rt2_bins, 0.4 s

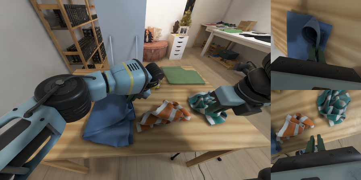R 389 -309 439, 25 -3 -97, -13 -99 0, 11. L 559 -7 328, 4 54 -84, -5 -84 -54, 7. Base. Head -6 43. Camera 226 -8 716, 73 -7 -68, -10 -100 0

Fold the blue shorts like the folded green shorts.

0 128 128 128 128 128 128 230 128 122 127 128 128 128 242 128 128 128 128 128
